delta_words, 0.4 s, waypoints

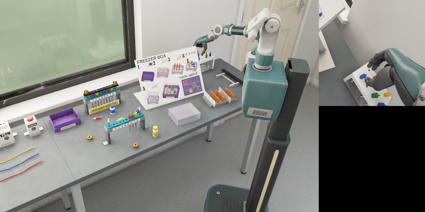R 278 1003 1918, -7 100 4, -90 -8 43, 25, tips 15 27 124, 24 67 126, 7 67 125, -10 40 66, -21 39 60. Base. Camera 1163, 0 61 80, 100 -1 0

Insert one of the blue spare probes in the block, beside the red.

R right 1 down 39 away 1 tipaway 0 open 1t500500500i500501500r500500500l500500499 B500500500
